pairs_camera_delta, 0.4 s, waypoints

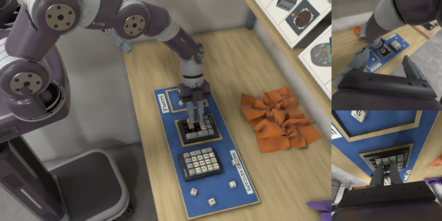R 102 24 952, 11 90 43, 97 -18 14, 21. L -78 -207 809, 71 69 15, -54 66 -52, 94. Base. Camera 1678, 0 -61 -79

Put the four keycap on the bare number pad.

R: position x=+0 y=-2 z=-5 rotation rx=+0.0 ry=+0.0 rz=-0.1 grip=-1 | L: position x=+1 y=+0 z=+0 rotation rx=+0.1 ry=+0.0 rz=+0.0 | base forward=+0 left=+0 turn_left=+0.0
